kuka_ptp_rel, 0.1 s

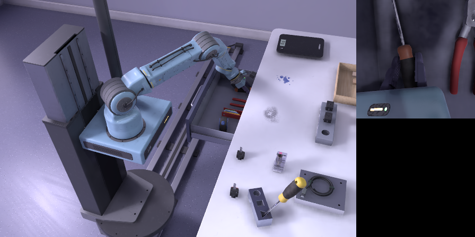R joints -51 76 22 74 -111 54 -69, 456 554 18, 63 9 -77, 14 -99 1, 30. Torso joints 498. Base. Camera 719 -892 1253, -30 65 -70, 93 36 -7

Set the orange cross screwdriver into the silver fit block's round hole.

GRIP(0.0)
